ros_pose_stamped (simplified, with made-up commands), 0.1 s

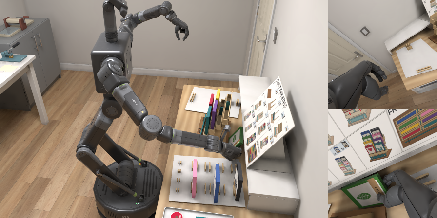R 636 -302 49, 24 83 -51, 81 -46 -36, 11, tips 16 34 124, 23 61 125, 6 61 125, -10 41 57, -22 41 52. L 370 430 360, 0 0 -100, -100 0 0, 16, tips 15 -31 124, 24 -62 126, 6 -63 125, -10 -40 66, -21 -39 60. Base. Camera 307 -1507 1128, -3 82 -57, 100 2 -1
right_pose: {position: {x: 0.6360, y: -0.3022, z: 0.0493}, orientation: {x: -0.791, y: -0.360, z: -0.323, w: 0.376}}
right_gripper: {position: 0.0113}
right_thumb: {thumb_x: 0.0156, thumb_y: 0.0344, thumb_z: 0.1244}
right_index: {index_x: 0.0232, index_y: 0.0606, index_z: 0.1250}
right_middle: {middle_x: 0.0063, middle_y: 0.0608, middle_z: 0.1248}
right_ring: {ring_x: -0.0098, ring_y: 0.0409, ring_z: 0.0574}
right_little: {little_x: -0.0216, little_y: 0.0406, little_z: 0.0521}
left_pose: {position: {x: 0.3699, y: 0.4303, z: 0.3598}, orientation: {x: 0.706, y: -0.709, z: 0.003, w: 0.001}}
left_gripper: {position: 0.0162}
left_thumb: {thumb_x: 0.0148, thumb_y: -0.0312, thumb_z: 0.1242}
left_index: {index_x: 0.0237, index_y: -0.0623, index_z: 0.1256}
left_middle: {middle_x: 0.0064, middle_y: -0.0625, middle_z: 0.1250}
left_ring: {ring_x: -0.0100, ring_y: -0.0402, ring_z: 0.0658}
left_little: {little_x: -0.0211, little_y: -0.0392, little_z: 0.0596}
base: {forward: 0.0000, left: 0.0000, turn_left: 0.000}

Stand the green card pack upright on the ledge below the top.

right_pose: {position: {x: 0.6310, y: -0.3020, z: 0.0547}, orientation: {x: -0.776, y: -0.379, z: -0.359, w: 0.354}}
right_gripper: {position: 0.0000}
right_thumb: {thumb_x: 0.0185, thumb_y: 0.0595, thumb_z: 0.1141}
right_index: {index_x: 0.0214, index_y: 0.0485, index_z: 0.1204}
right_middle: {middle_x: 0.0053, middle_y: 0.0494, middle_z: 0.1201}
right_ring: {ring_x: -0.0099, ring_y: 0.0411, ring_z: 0.0570}
right_little: {little_x: -0.0213, little_y: 0.0407, little_z: 0.0520}
left_pose: {position: {x: 0.3696, y: 0.4301, z: 0.3600}, orientation: {x: 0.706, y: -0.709, z: 0.003, w: 0.001}}
left_gripper: {position: 0.0157}
left_thumb: {thumb_x: 0.0148, thumb_y: -0.0313, thumb_z: 0.1242}
left_ring: {ring_x: -0.0101, ring_y: -0.0403, ring_z: 0.0655}
left_little: {little_x: -0.0209, little_y: -0.0387, little_z: 0.0597}
